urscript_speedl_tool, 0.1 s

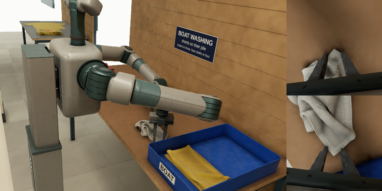R 151 791 1210, 1 100 0, 100 -1 -1, 41. L 138 791 1402, 0 100 0, 99 0 -17, 43. Base. Camera 1611, 3 40 92, 100 -8 0

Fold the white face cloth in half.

speedl(in_tool([0.001, 0.000, 0.008, 0.00, 0.00, 0.00]), a=5) # right
rq_move(173) # right
speedl(in_tool([-0.004, -0.002, 0.010, 0.01, -0.01, -0.04]), a=5) # left
rq_move(176) # left
set_base([0.000, 0.000, 0.00])
